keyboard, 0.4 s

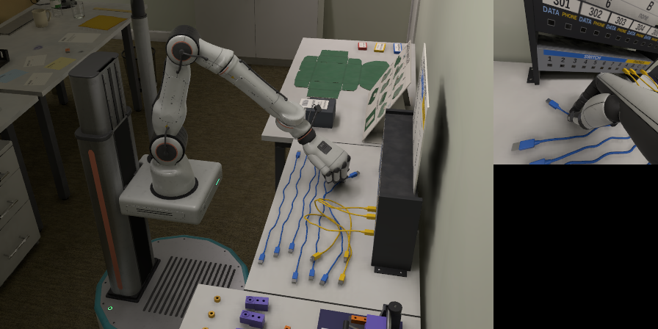R 286 1122 1602, 26 94 22, 70 -2 -72, 0, tips 23 59 177, 24 74 179, 9 64 89, -14 61 79, -31 60 72. Base. Camera 1144, -2 55 83, 100 3 0

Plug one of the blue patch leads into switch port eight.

> z12 thumb -2 -30 5 index -5 33 6 middle 0 -1 14 ring 0 -3 10 little 0 -3 7
